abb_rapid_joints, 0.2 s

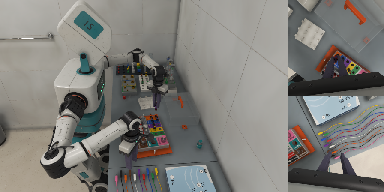R joints 129 83 -115 122 -79 99 -116, 341 -379 168, 0 0 -100, -43 -90 0, 39. L joints 92 30 -85 96 -88 96 -56, 466 113 129, 0 1 -100, 85 -53 -1, 15. Torso joints 344. Base. Camera 398 -1009 994, -1 82 -58, 100 3 2
T_ROB_R: MoveAbsJ [128.9,83.4,-115.3,121.9,-79.3,99.3,-116.2], vmax, fine, tool0;
T_ROB_R: g_MoveTo 38.8;
T_ROB_L: MoveAbsJ [91.5,29.6,-85.0,95.9,-88.1,96.0,-55.9], vmax, fine, tool0;
T_ROB_L: g_MoveTo 14.8;
Set_torso [344.0];
Set_base [0.0,0.0,0.0];

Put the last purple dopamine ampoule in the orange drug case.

T_ROB_R: MoveAbsJ [128.9,83.4,-115.2,121.9,-79.2,99.2,-116.3], vmax, fine, tool0;
T_ROB_L: MoveAbsJ [91.4,21.0,-85.2,88.9,-88.8,95.2,-53.8], vmax, fine, tool0;
T_ROB_L: g_MoveTo 11.9;
Set_base [-0.1,0.0,0.0];
